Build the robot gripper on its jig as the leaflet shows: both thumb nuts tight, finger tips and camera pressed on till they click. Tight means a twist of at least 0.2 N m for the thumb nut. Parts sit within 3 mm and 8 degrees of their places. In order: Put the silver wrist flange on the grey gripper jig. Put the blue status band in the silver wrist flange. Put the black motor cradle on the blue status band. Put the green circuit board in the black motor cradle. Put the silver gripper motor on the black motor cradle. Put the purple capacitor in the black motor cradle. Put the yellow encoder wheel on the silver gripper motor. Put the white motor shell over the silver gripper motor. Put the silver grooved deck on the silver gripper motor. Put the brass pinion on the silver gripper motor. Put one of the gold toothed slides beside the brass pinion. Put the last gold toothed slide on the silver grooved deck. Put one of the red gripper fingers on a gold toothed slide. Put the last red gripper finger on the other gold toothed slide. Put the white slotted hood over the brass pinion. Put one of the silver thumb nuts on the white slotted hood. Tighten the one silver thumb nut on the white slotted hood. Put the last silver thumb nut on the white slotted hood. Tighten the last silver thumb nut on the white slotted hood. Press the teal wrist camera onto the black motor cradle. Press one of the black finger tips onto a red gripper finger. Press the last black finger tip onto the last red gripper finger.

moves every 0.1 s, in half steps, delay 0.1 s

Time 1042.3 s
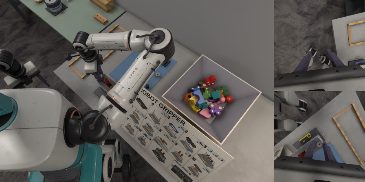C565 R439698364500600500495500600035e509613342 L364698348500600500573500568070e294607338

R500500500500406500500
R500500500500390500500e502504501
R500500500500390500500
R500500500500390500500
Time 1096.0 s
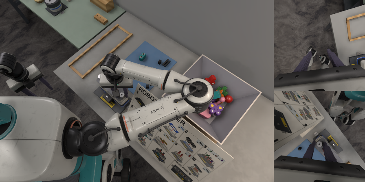C565 R467698337500600500400500493035e534623303 L368698344500600500576500565070e297607338

R500500500500398500500
R500500500500398500500e500496500
R500500500500396500500
R500500500500396500500
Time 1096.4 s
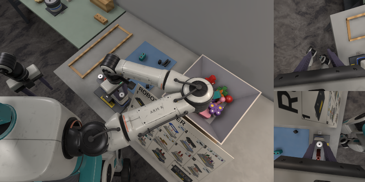C565 R467698337500600500443500418035e533623303 L368698344500600500576500565070e297606338

R500500500500398500500
R500500500500398500500
R500500500500404500482e498496501
R500500500500440500500
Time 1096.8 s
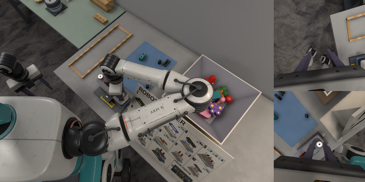C565 R467698337500600500515500401035e533623303 L368699344500600500576500565070e297607338

hold
hold
R500500500500500500500
hold
R500500500500508500500
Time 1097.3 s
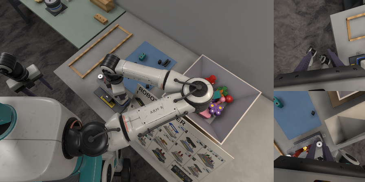C565 R467698337500600500524500403025e533623303 L368698344500600500576500565070e297607338

R500500500500544500490
R500500500500582500500
R500500500500600500500
R500500500500604500500e500494500
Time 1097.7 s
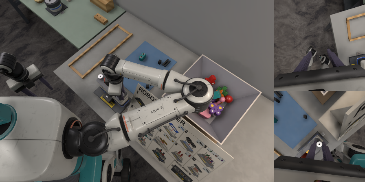C565 R467698337500600500472500404025e533623303 L368698344500600500576500565070e297607338

R500500500500604500500
R500500500500602500500
R500500500500602500500
R500500500500604500500
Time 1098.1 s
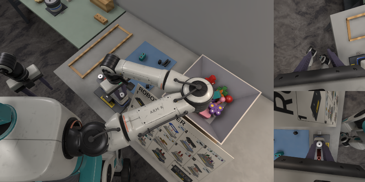C565 R467698337500600500412500452025e533623303 L368698344500600500576500565070e297607338

R500500500500604500500e500496500
R500500500500596500510
R500500500500560500500
hold
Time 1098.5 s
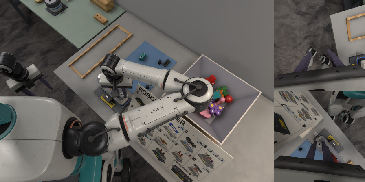C565 R467698337500600500401500515025e533623303 L368698344500600500576500565070e297606338

hold
hold
hold
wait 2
R500500500500456500500
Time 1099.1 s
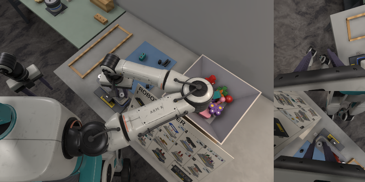C565 R467698337500600500401500516035e533623303 L368698344500600500576500565070e297606338

R500500500500412500500
R500500500500398500500
R500500500500398500500e498494501
R500500500500398500500
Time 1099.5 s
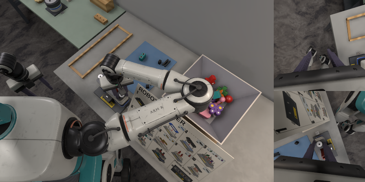C565 R467698337500600500407500464035e533623303 L368698344500600500576500565070e297606338

R500500500500396500500
R500500500500396500500
R500500500500398500500
R500500500500398500500e498496501
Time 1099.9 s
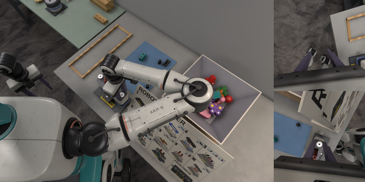C565 R467698337500600500460500408035e533623303 L368698344500600500576500565070e297607338

R500500500498404499483
R500500500500440500500
R500502500500480500500
R500500500
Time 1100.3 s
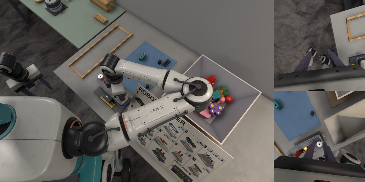C565 R467698337500600500524500403035e533623303 L368698344500600500576500565070e297606338

hold
hold
R500500500500508500500
R500500500500544500500
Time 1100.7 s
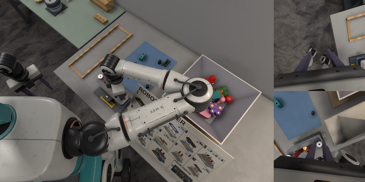C565 R467698337500600500523500403025e533623303 L368698344500600500576500565070e297606338

R500500500500582500490
R500500500500600500500e500496500
R500500500500602500500
R500500500500602500500
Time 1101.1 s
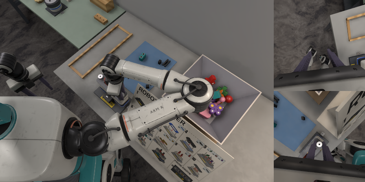C565 R467698337500600500463500407025e533623303 L368698344500600500576500565070e297607338

R500500500500604500500
R500500500500604500500e503496497
R500500500500604500500
R500500500500604500500
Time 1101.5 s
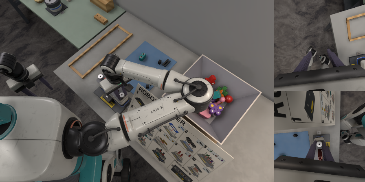C565 R467698337500600500412500452025e533623303 L368698344500600500576500565070e297607338

R500500500500596500510
R500500500500558500500
R500500500500520500500
hold
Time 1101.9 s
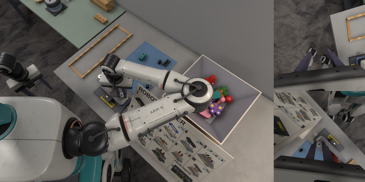C565 R467698337500600500401500516025e533623303 L368698344500600500576500565070e297607338

hold
hold
hold
hold
R500500500500456500500
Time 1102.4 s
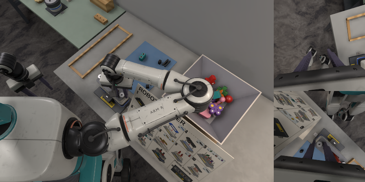C565 R467698337500600500401500516035e533623303 L368698344500600500576500565070e297607338

R500500500500412500500e500492500
R500500500500398500500
R500498500500398500500
R500500500500396500500
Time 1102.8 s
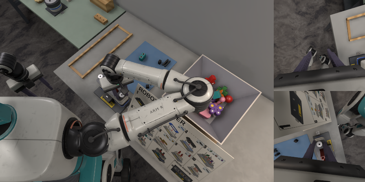C565 R467698337500600500415500447035e533623303 L368698344500600500576500565070e297607338

R500500500500396500500
R500500500500398500500e500498500
R500500500500398500500
R500500500500396500500
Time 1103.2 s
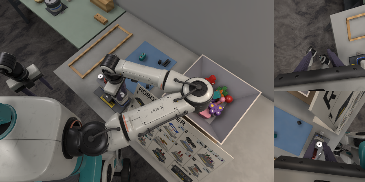C565 R467698337500600500478500402035e533623303 L368698344500600500576500565070e297606338

R500500500500404500483
R500500500500442500500
R500500500500480500500
hold
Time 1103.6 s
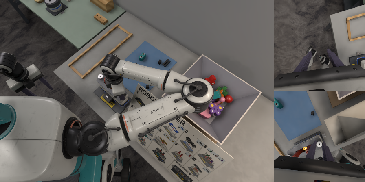C565 R467698337500600500524500403025e533623303 L368698344500600500576500565070e297606338

R500500500500508500500
R500500500500544500500e500494500
R500500500500582500490
R500500500500600500500
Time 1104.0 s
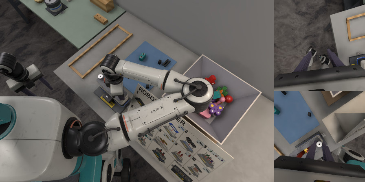C565 R467698337500600500492500400025e533623303 L368698344500600500576500565070e297606338

R500500500500604500500
R500500500500604500500e500496500
R500500500500602500500
R500500500500602500500
